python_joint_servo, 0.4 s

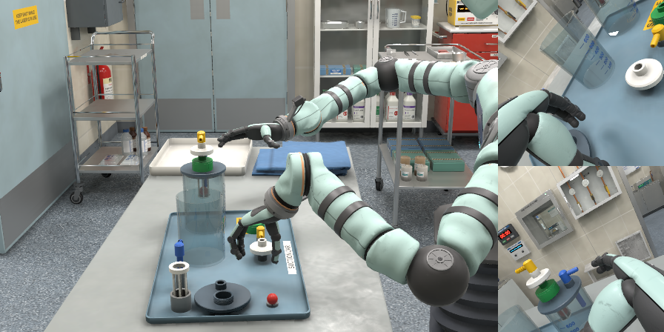R joints 82 58 -83 94 -35 -10 -148, 622 -48 179, 10 96 -24, 99 -11 0, 81, tips 13 -31 89, 18 110 90, 3 110 91. L joints 30 58 -12 114 78 -94 56, 511 303 71, 0 0 -100, -99 16 0, 55, tips 13 -5 105, 18 -73 105, 3 -73 105. Torso joints 236. Base. Camera 222 1432 620, 25 -92 -30, -97 -25 -2
right.servo_j([1.432, 1.019, -1.453, 1.643, -0.611, -0.174, -2.591])
right.gripper.move(0.081)
right.move_thumb(0.013, -0.031, 0.089)
right.move_index(0.018, 0.110, 0.090)
right.move_middle(0.003, 0.110, 0.091)
left.servo_j([0.532, 1.004, -0.205, 1.997, 1.364, -1.647, 0.970])
left.gripper.move(0.055)
left.move_thumb(0.013, -0.005, 0.105)
left.move_index(0.018, -0.073, 0.105)
left.move_middle(0.003, -0.073, 0.105)
torso.move(0.236)
base.move(0.000, 0.000, 0.000)

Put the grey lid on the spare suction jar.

right.servo_j([1.436, 1.019, -1.455, 1.643, -0.609, -0.175, -2.591])
left.servo_j([0.533, 1.013, -0.196, 2.002, 1.366, -1.645, 0.962])
left.move_index(0.017, -0.074, 0.105)
